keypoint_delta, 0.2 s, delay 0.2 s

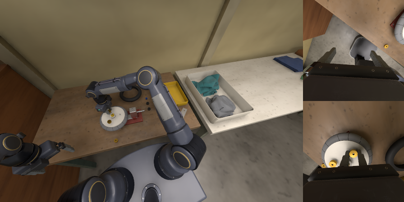R -301 621 371, 0 100 0, 18 0 98, 25. L -418 517 57, 0 100 0, 73 0 68, 110. Base. Camera 1509, 0 80 59, 100 0 0

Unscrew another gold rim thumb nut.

R500500500521500529478500471 L500500500 B500500500
